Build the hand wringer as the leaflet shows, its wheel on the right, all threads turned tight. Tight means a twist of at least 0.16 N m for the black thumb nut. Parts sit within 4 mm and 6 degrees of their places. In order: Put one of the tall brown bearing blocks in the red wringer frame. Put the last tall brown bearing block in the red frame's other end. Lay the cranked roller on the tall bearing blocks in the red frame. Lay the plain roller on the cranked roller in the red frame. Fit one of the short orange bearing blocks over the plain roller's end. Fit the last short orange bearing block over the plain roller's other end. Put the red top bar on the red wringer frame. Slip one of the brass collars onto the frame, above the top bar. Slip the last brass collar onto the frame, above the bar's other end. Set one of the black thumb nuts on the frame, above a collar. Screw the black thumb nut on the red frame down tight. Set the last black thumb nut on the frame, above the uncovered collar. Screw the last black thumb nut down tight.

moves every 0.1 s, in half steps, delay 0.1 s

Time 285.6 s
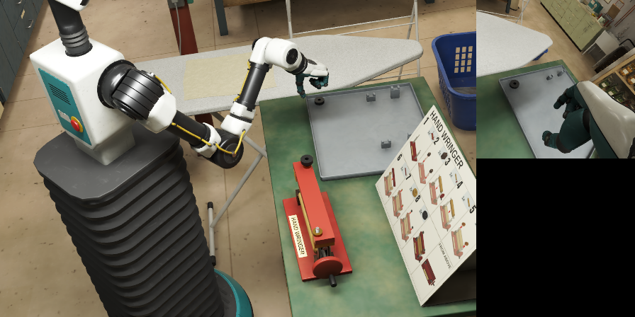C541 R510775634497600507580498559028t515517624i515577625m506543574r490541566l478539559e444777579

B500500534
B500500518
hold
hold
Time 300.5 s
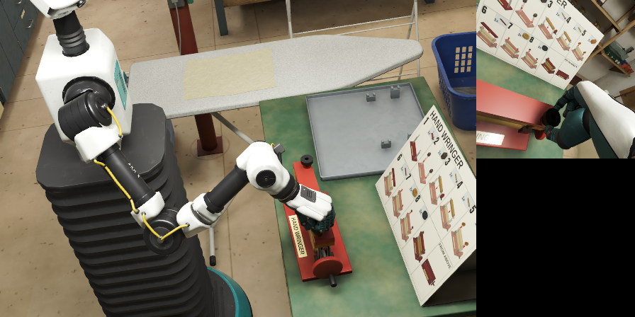C541 R504776494500600500599500486017t516525624i515570625m506545575r490541566l479540560e413772498

Rt494496500i504503500
Rt486501500i512499500
R498498501t481506500i518494500
Rt483509500i516491500
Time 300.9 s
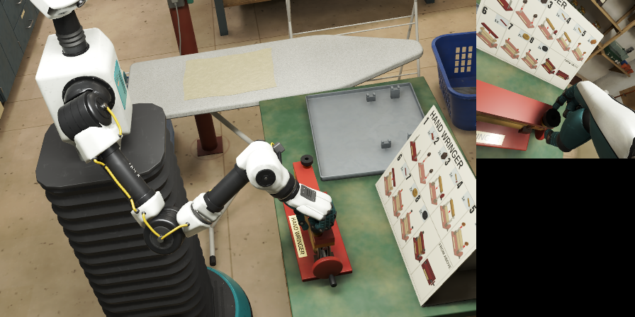C541 R504776494500600500599500486022t507521624i523573626m506545575r490541566l479540560e413772498

Rt492510500i508491500
Rt502511500i499490499
Rt508512499i493489497
Rt510507500i494492498
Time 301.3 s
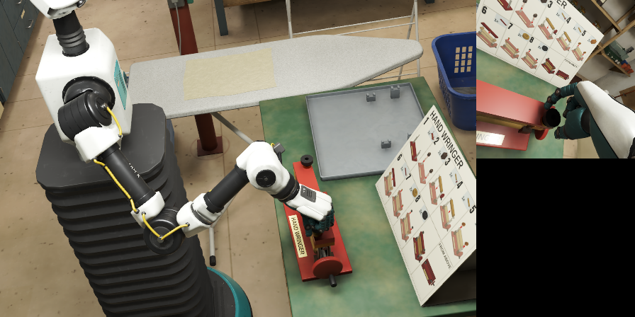C541 R504776494500600500599500486007t495531624i534563625m506545575r490541566l479540560e413772498

Rt507503500i494494498
Rt508502500
Rt509502499i493495498
Rt510502498i492495497
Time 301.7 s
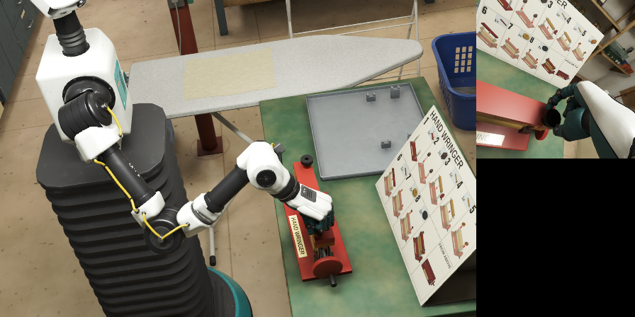C541 R504776494500600500599500486005t500533624i530563625m506545575r490541566l479540560e413772498

Rt512503498i491495497
Rt512505498i491494497
Rt511506498i492493498
Rt510508498
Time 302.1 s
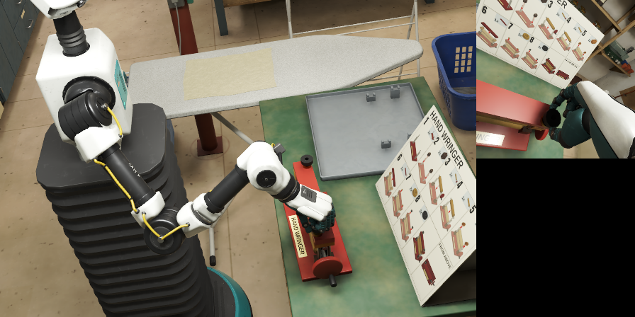C541 R504776494500600500599500486014t510527624i519568625m506545575r490541566l479540560e413772498

Rt505498500i496501500
Rt503496500i498504500
Rt502494500i499506500
Rt498495500i502504500
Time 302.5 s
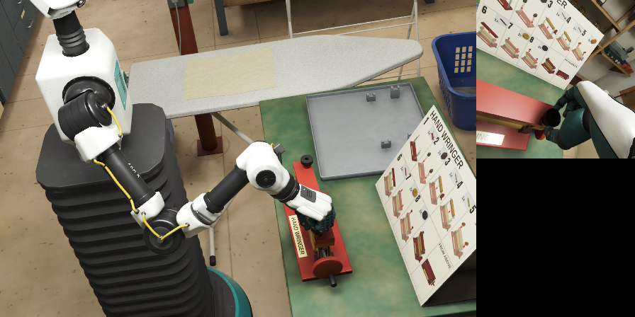C541 R504776494500600500599500486019t516524624i514571625m506545575r490541566l479540560e413772498

Rt489499500i509501500
Rt482504500i516495500
Rt481509500i518491500
Rt488510500i511491500
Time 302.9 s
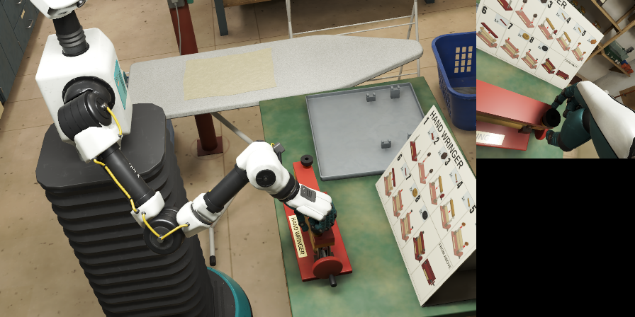C541 R504776494500600500599500486022t506521624i523573625m506545575r490541566l479540560e413772498

Rt498511499i502491499
Rt506512499i495490498
Rt509511499i494490498
Rt508504500i494493498
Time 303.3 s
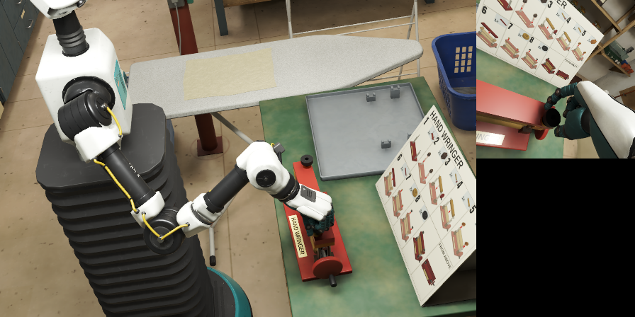C541 R504776494500600500599500486004t498535624i532562625m506545575r490541566l479540560e413772498

Rt508503500i494494498
Rt509502500i493495498
Rt511502499i493495498
Rt512503499i492495498
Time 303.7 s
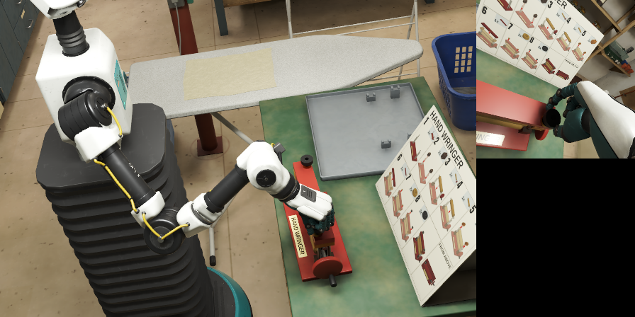C541 R504776494500600500599500486008t500532624i528564625m506545575r490541566l479540560e413772498

Rt513504498i491494497
Rt513506498i491493498
Rt511507498i493492498
Rt509508498
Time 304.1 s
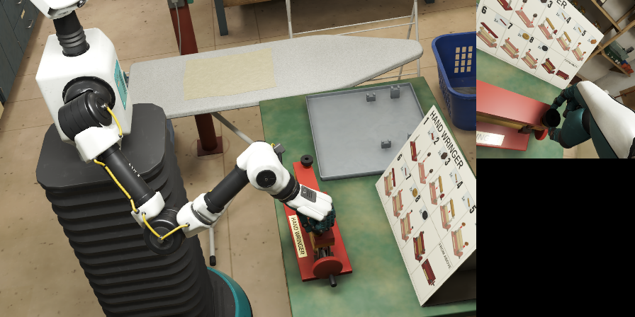C541 R504776494500600500599500486015t511527624i518569625m506545575r490541566l479540560e413772498

R498496504t504497500i498502500
Rt502494500i499505500
hold
Rt493497500i506503500
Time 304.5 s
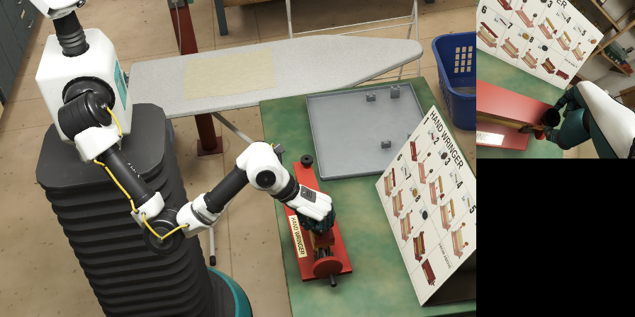C541 R504776494500600500599500486021t516523624i514572625m506545575r490541566l479540560e413772498

Rt485502500i514498500
Rt480507500i518493500
Rt485510500i514490500
Rt494510499i506491499
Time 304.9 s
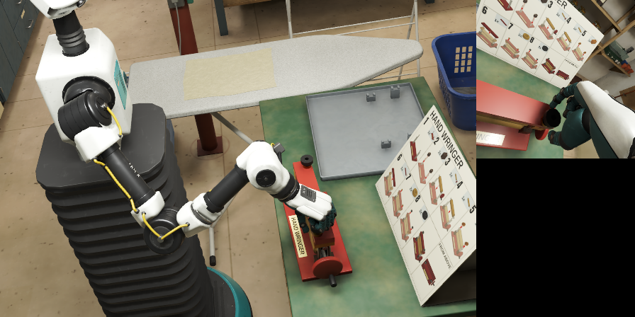C541 R504776494500600500599500486018t498524624i530569626m506545575r490541566l479540560e413772498

Rt504511499i498490498
Rt509511499i494490497
Rt509505500i494492498
Ri494493498
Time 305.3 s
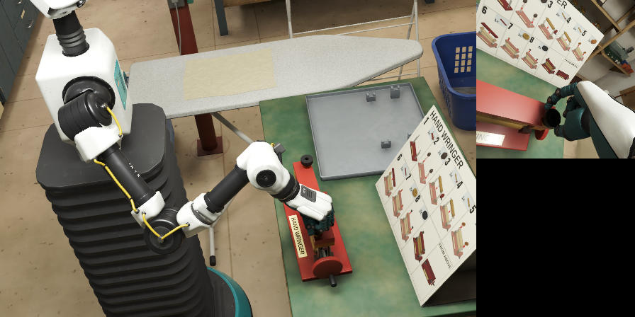C541 R504776494500600500599500486004t498535624i533562625m506545575r490541566l479540560e413772498

Rt508502500i493494498
Rt509503499i492494498
Rt511503499i492495498
Rt512504498i492494497
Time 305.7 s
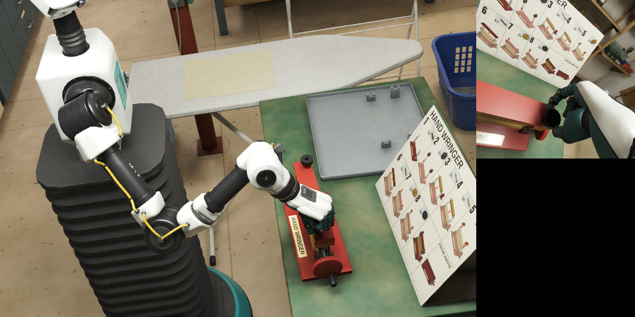C541 R504776494500600500599500486009t502531624i527565626m506545575r490541566l479540560e413772498

Rt512505498i491493497
Rt511506498i492492498
Rt510507498
Rt504498500i497501500
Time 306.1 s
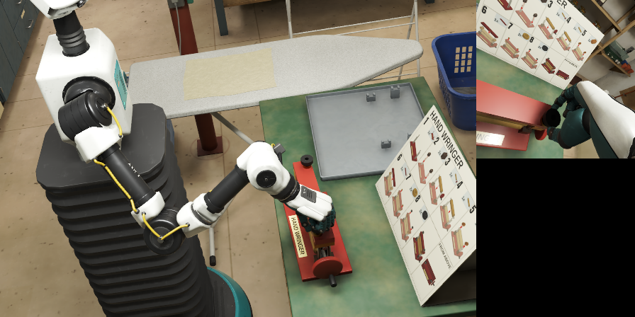C541 R504776494500600500599500486015t513527624i516569625m506545575r490541566l479540560e413772498

Rt502495500i498504500
Rt501494500i499506500
Rt496495500i503504500
Rt488499500i511500500
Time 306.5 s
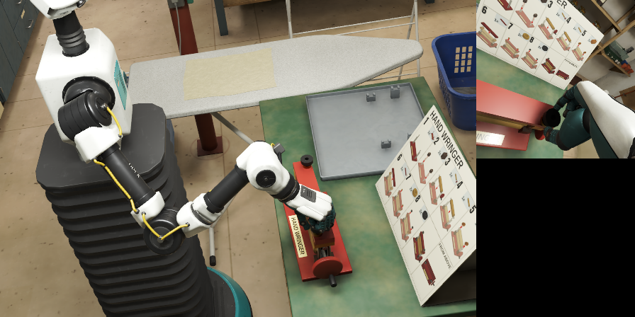C541 R504776494500600500599500486022t516522624i514573625m506545575r490541566l479540560e413772498

Rt481505500i517494500
Rt482510500i517491500
Rt490510499i509491499
Rt500511500i500490499
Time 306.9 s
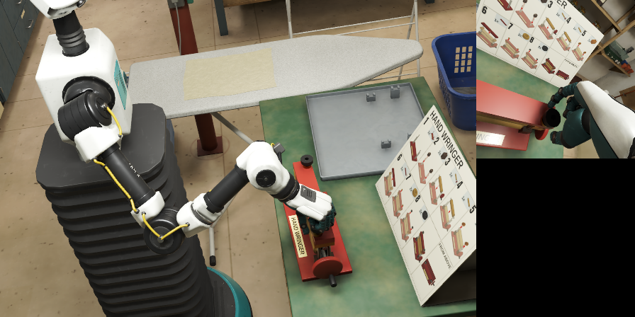C541 R504776494500600500599500486015t495526624i533567626m506545575r490541566l479540560e413772498

Rt507511499i494489498
Rt509510499i494490498
Rt508504500i495493498
Rt508502500i495495498
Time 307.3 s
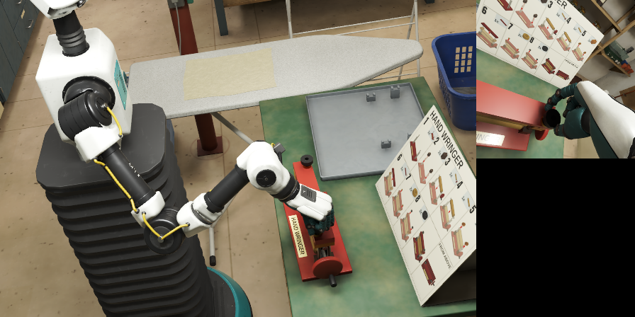C541 R504776494500600500599500486003t498535624i531561625m506545575r490541566l479540560e413772498

Rt509502500i493496498
Rt511502499i492496498
Rt512503498i491495497
Rt512504498i491494498
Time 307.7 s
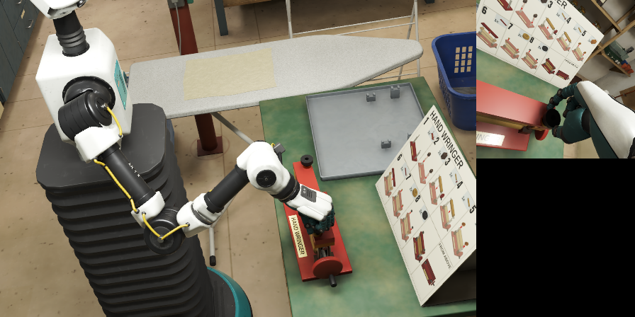C541 R504776494500600500599500486009t502531624i527565625m506545575r490541566l479540560e413772498

Rt512506498i492493498
Rt510507498i494492498
Rt508509498
Rt504497500i498503500
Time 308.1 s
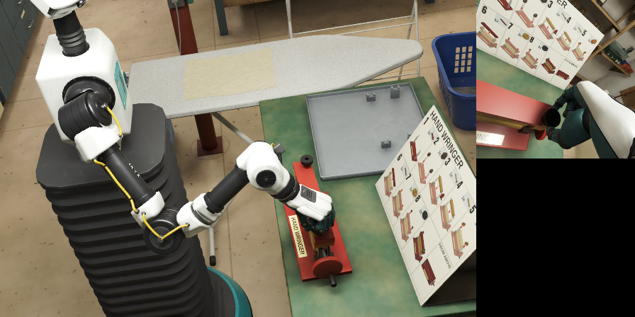C541 R504776494500600500599500486016t514526624i515568625m506545575r490541566l479540560e413772498

Rt502494500i499506500
Rt499494500i500506500
Rt491497500i507503500
Rt483503500i515497500
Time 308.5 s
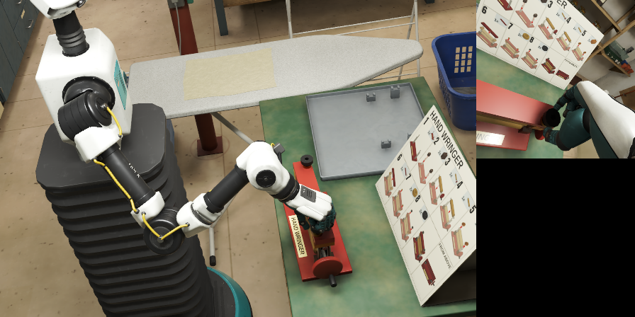C541 R504776494500600500599500486023t516521624i514573625m506545575r490541566l479540560e413772498

R498498501t481509500i519492500
Rt487510500i513490500
Rt496511499i504490499
Rt505511499i496489498
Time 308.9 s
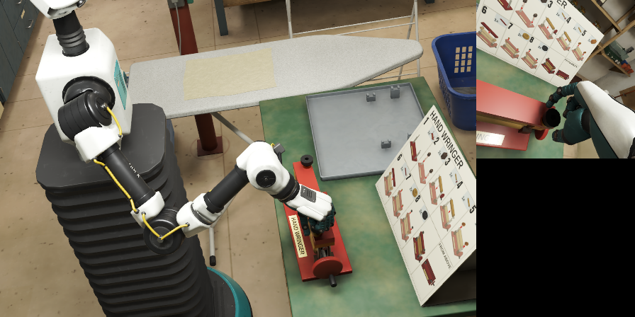C541 R504776494500600500599500486014t496527625i534567625m506545575r490541566l479540560e413772498

Rt508511499i493490498
Rt508505500i494492498
Rt508503500i494494498
Rt509502500i494494498
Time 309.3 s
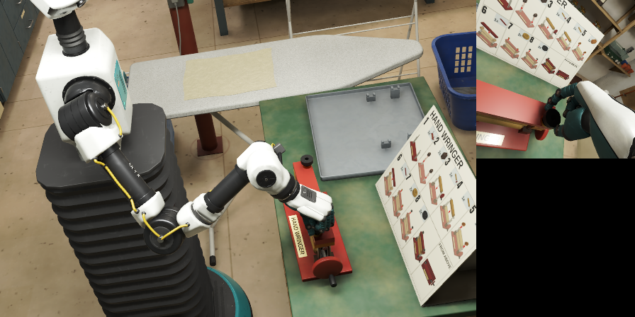C541 R504776494500600500599500486004t498534624i531562625m506545575r490541566l479540560e413772498

Rt511502499i493495497
Rt512503498i492495497
Rt513504498i491494497
Rt513505498i491493498
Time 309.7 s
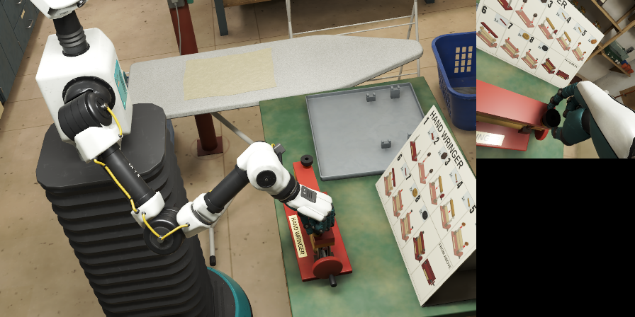C541 R504776494500600500599500486010t503530624i526566625m506545575r490541566l479540560e413772498

Rt511507498i492492498
Rt509508498
Rt504497500i497502500
Rt503494500i499505500
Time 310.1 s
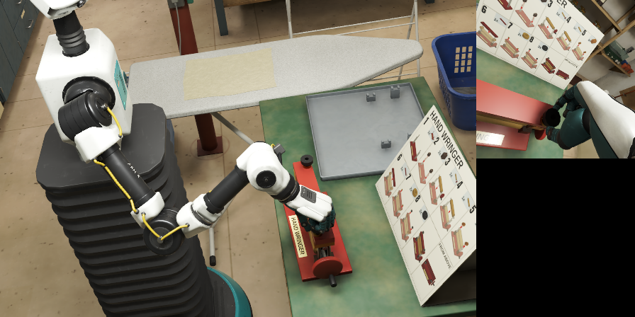C541 R504777494500600500599500486015t514527624i515569625m506545575r490541566l479540560e413772498

Rt501494500
Rt495496500i504503500
Rt486501500i512499500
Rt481506500i518494500
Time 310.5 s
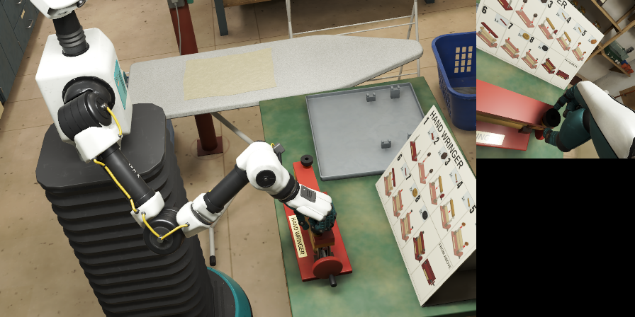C541 R504776494500600500599500486024t513521624i517574625m506545575r490541566l479540560e413772498

Rt483510500i516491500
Rt492510500i508490500
Rt502511500i499490499
Rt508511500i494489498
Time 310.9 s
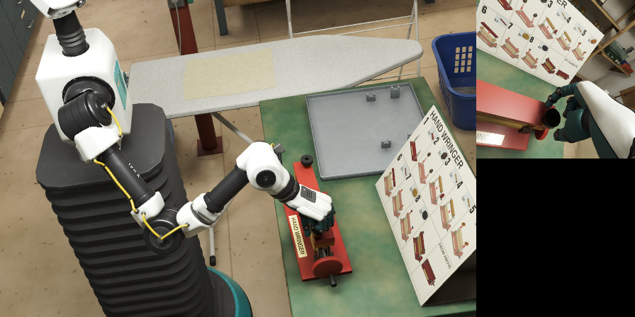C541 R504776494500600500599500486012t494528624i534565625m506545575r490541566l479540560e413772498

Rt510507500i494492498
Ri494493498
Rt508503500i493494498
Rt509502499i492494498
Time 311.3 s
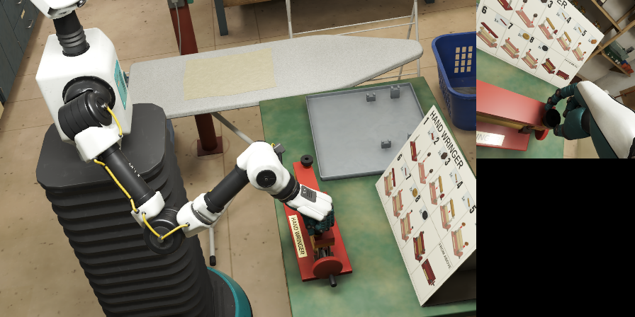C541 R504776494500600500599500486005t499534624i532562625m506545575r490541566l479540560e413772498

Rt511503498i492495497
Rt511503498i491494497
R497496502t512505498i492493497
Rt511506498i492492498
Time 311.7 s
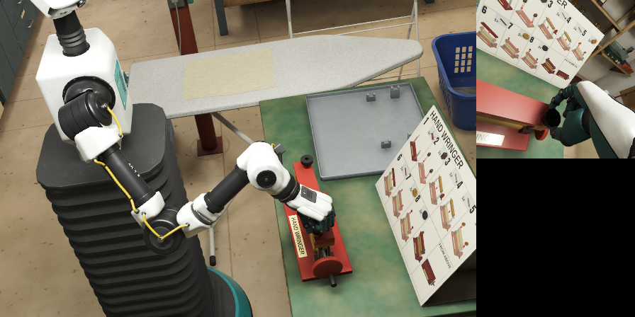C541 R504777494500600500599500486012t506529624i524567625m506545575r490541566l479540560e413772498

Rt510508498
Rt505498500i496501500
Rt502495500i498504500
Rt501494500i499505500
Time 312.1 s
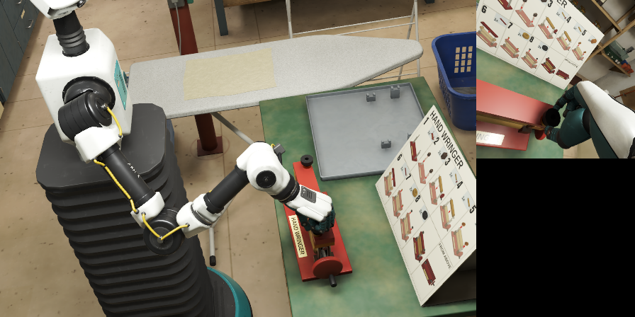C541 R504777494500600500599500486017t515526624i515570625m506545575r490541566l479540560e413772498

Rt497495500i501504500
Rt490499500i509501500
Rt482504500i516496500
Rt481509500i518491500
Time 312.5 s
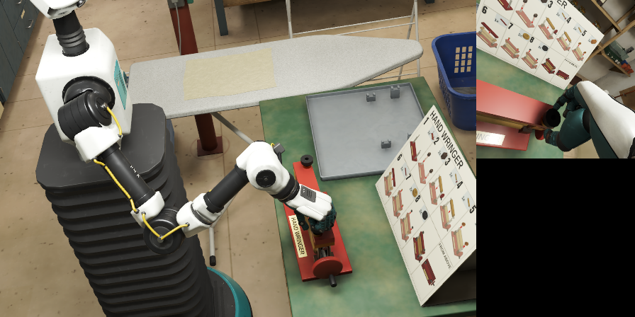C541 R504776494500600500599500486023t510521624i520573626m506545575r490541566l479540560e413772498

Rt488510499i511491499
Rt498511499i502490499
Rt506511499i495490498
Rt509510500i494490498
